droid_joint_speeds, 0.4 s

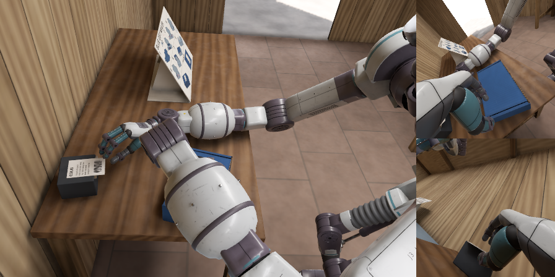R joints 67 18 -30 68 -50 28 85, 962 -18 869, 60 65 -47, 32 35 88, 31, tips 22 33 153, 30 84 154, 6 84 154. L joints 101 46 -65 98 97 -80 -42, 712 145 953, 1 14 -99, 1 99 14, 44, tips 22 -26 153, 30 -90 155, 6 -90 154. Torso joints 405. Base. Camera 633 735 1673, 2 -74 -67, -99 -8 7

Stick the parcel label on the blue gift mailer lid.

[0.06, -0.10, 0.02, -0.16, 0.01, 0.04, -0.09, 0.74, 0.000, 0.000, 0.000, 0.000, 0.000, 0.000, 0.000, 0.000, 0.000, 0.00, 0.00, 0.00, 0.00, 0.00, 0.00, 0.00, 0.63, 0.000, 0.000, 0.000, 0.000, 0.000, 0.000, 0.000, 0.000, 0.000, 0.000, 0.000, 0.000, 0.000]
